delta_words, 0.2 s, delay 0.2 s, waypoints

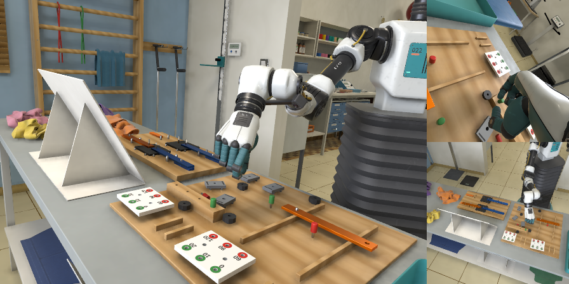R 69 226 617, -6 100 0, -33 -2 -94, 7, tips 17 31 106, 18 63 108, 6 44 74, -10 40 66, -21 39 60. Base. Camera 315, 2 24 97, 100 -7 0

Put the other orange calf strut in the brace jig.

R right 30 tipnear 1 ccw 13 tipright 1t500500499i500500500m500500499r500500500l500501499 B500501501
